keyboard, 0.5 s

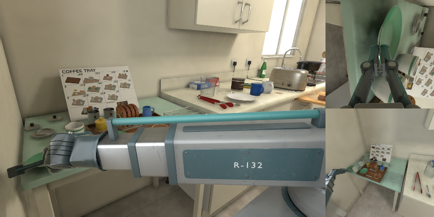R -356 362 498, -58 56 59, -40 -83 40, 3. Base. Camera 398, 0 33 95, 100 -1 0

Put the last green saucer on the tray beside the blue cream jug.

> r89 w65 e1 x3
